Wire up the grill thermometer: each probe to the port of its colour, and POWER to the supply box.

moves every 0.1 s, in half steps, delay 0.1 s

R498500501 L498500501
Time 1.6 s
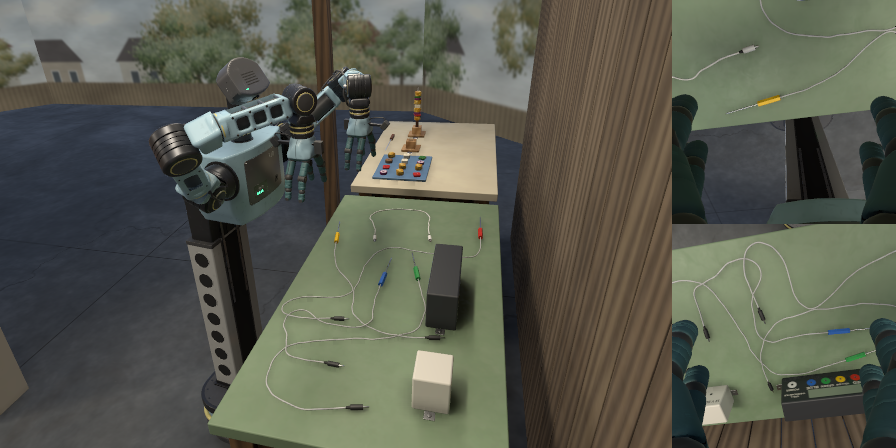C528 R473619540500600500539500592112t519434631i519566631m481566631r481434631e406581508 L510628608500600500461500408112t519566631i519434631m481434631r481566631e500587682

R498506501 L498506501
R498520501e500518500 L498520501e500518500
R496538501e500536500 L499538502e501536502
R497554503e499552498 L499554502e501552502
R499558502e499556498 L499558502e501556502
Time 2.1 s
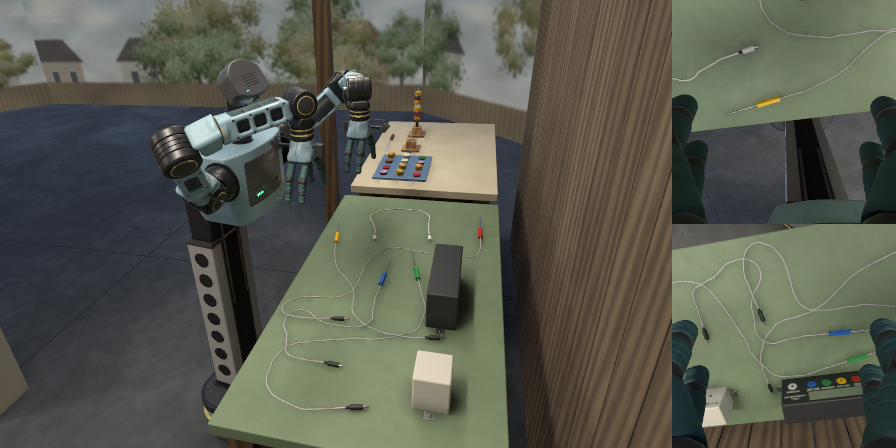C528 R473622540500600500539500592112t519434631i519566631m481566631r481434631e406583508 L510631608500600500461500408112t519566631i519434631m481434631r481566631e500589682

R499554502e500554500 L498554501e500554500
R498538501e501544502 L496538501e498544499
L496520501
hold
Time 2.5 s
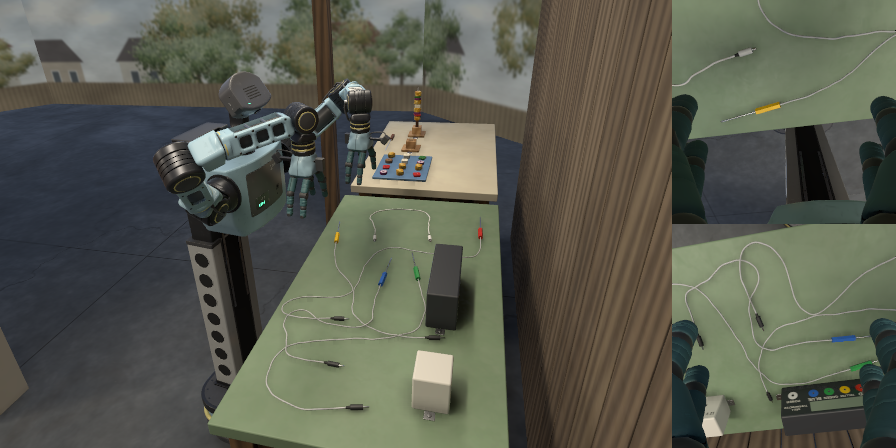C528 R473631540500600500539500592112t519434631i519566631m481566631r481434631e406592508 L511640608500600500461500408112t519566631i519434631m481434631r481566631e500598683

hold
hold
B500500503
B500499512
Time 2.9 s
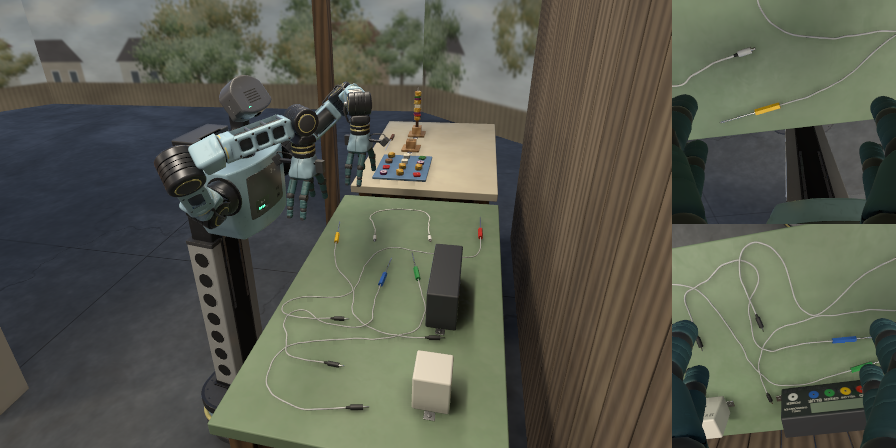C528 R473631540500600500539500592112t519434631i519566631m481566631r481434631e406594508 L510640608500600500461500408112t519566631i519434631m481434631r481566631e500599682

B500497525
B501495540
B501493552
B502492562
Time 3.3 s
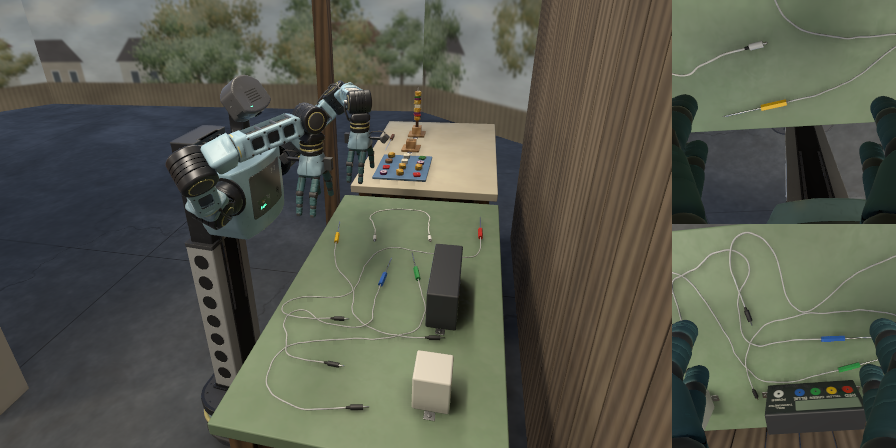C528 R479632544500600500531500595112t519434631i519566631m481566631r481434631e413594507 L511640616500600500469500405112t519566631i519434631m481434631r481566631e495599687

B502492569
B502492574
B501491576
B501491575
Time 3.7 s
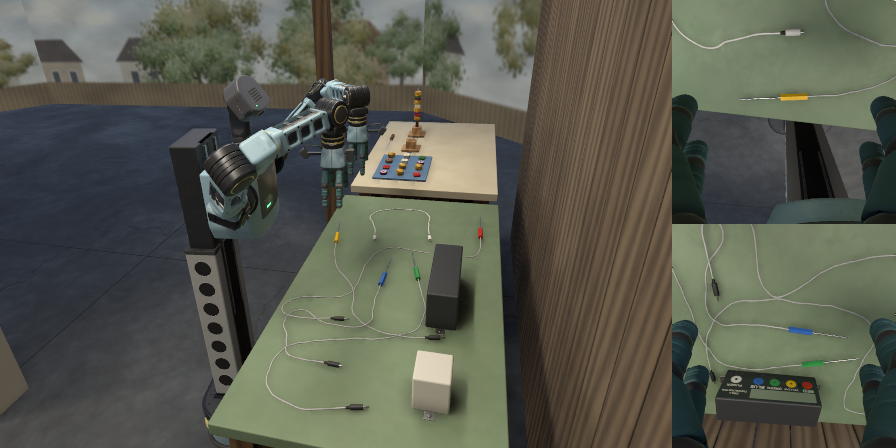C528 R493632557500600500511500599112t519434631i519566631m481566631r481434631e434594507 L509640633500600500489500401112t519566631i519434631m481434631r481566631e480599700

B502492571
B502493564
B501494554
R498502501 B501495542
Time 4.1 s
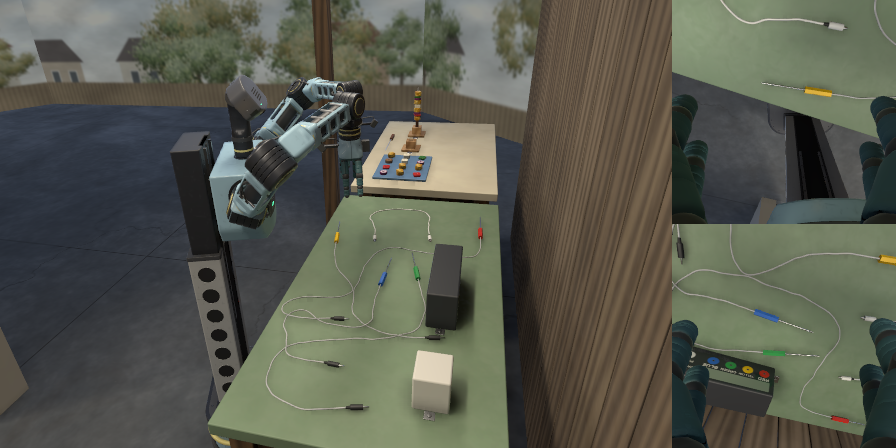C528 R503632572500600500491500600112t519434631i519566631m481566631r481434631e457594512 L503640650500600500509500400112t519566631i519434631m481434631r481566631e461599710

B501496529
B500498514
hold
hold
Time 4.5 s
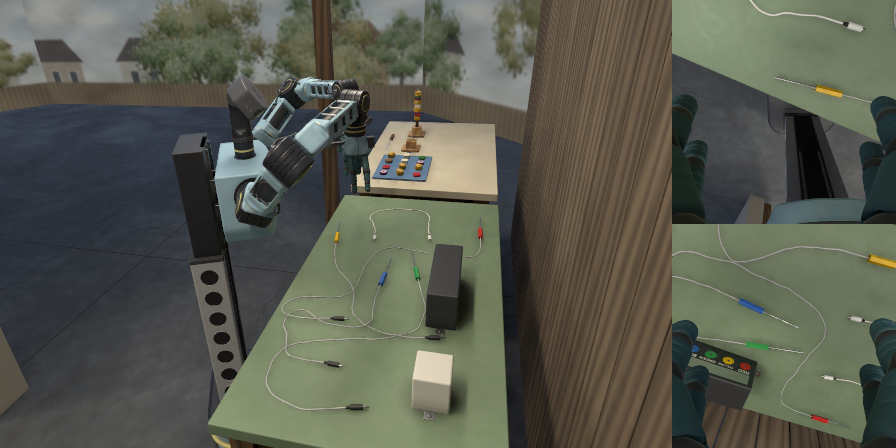C528 R506632578500600500484500599112t519434631i519566631m481566631r481434631e466594515 L501640655500600500516500401112t519566631i519434631m481434631r481566631e452599712

hold
hold
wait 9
R496510491t500502500i500498500m500498500r500502500
R492520479500502500500t500512500i500488500m500488500r500512500
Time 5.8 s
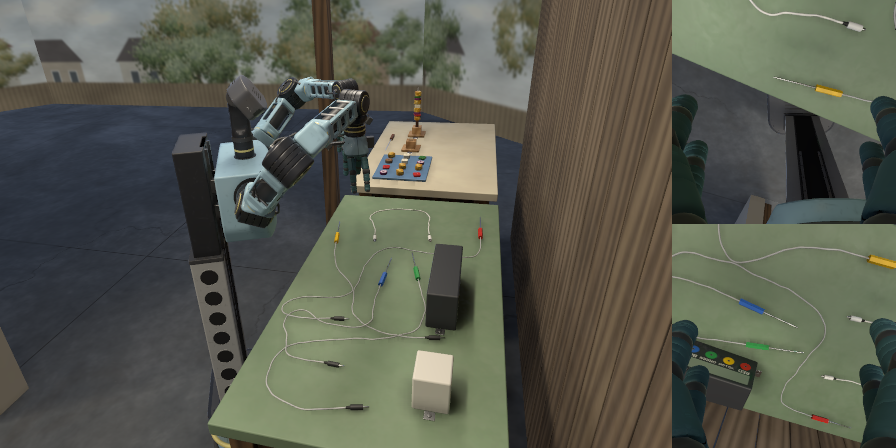C528 R506632578500600500484500599112t519434631i519566631m481566631r481434631e466594515 L501640655500600500516500401112t519566631i519434631m481434631r481566631e452599712

R488536464499502502500
R485548452499504502500t500511500i500489500m500489500r500511500
R482560441499506504500t500511499i500490499m500490499r500510499
R481566435499508504500t500511497i500489499m500489499r500511499
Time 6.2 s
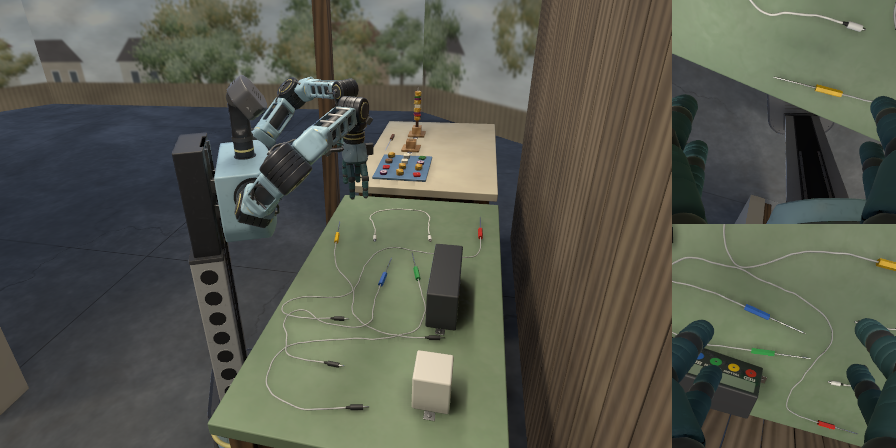C528 R504638572499600500485500599090t519447631i519554632m481554632r481446632e463599508 L501640655500600500516500401112t519566631i519434631m481434631r481566631e452599712

R480570431499508504500t500511492i500489495m500489495r500511495
R480570431499508504500t500516485i500488488m500488488r500512488e482576441
R480572431500510506500t500515483i500483482m500483482r500517482
R479572429498510507500t500512486i500486484m500486484r500514484
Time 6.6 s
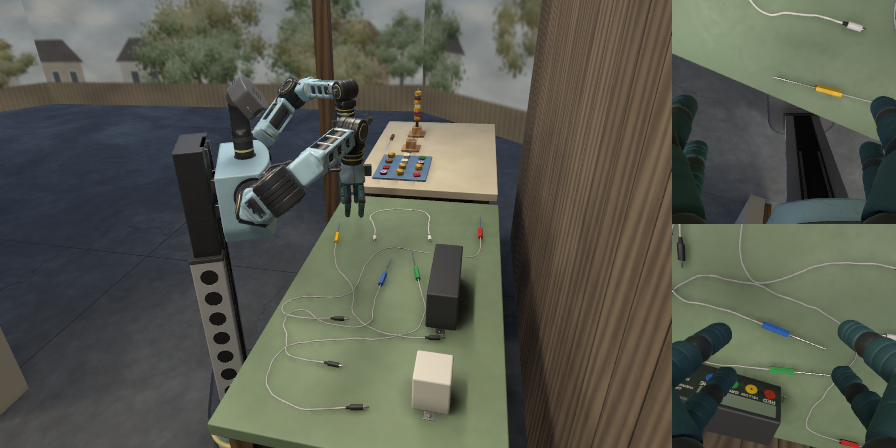C528 R501649560496600500490499600059t519465621i519540625m481540625r481461625e460611498 L501640655500600500516500401112t519566631i519434631m481434631r481566631e452599712

R479572429498510507500t500508491i500489488m500489488r500511488
R480572431498510507500t500509496i500492493m500492493r500508493
R480572431498510507500t500509498i500492496m500492496r500508496
R480572431498510507500t500505500i500491498m500491498r500509498
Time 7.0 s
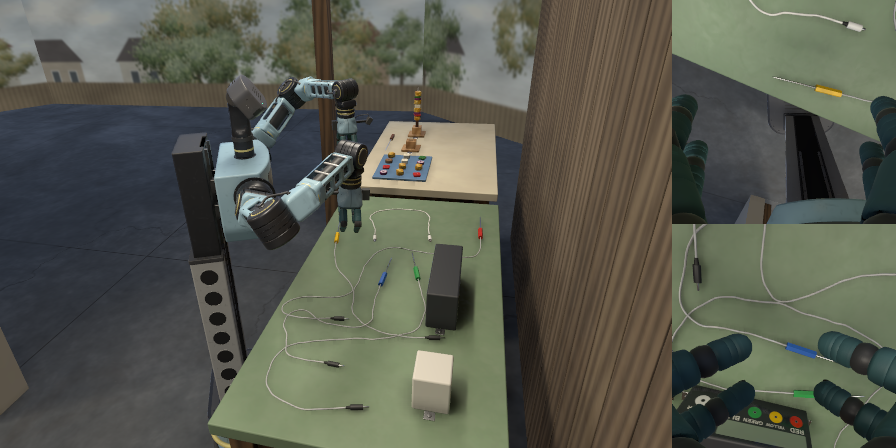C528 R499660550493600500495499600035t519476609i519526611m481526611r481474611e457623492 L501640655500600500516500401112t519566631i519434631m481434631r481566631e452599712

R479570429498510509500t500501500i500500499m500500499r500500499
R480570431498510509500t500507497i500493495m500493495r500507495e457616487
R482572430498510507500t500502500i500497500m500497500r500503500e446590492
R479572429498510507500t500504497i500491496m500491496r500509496e434566495
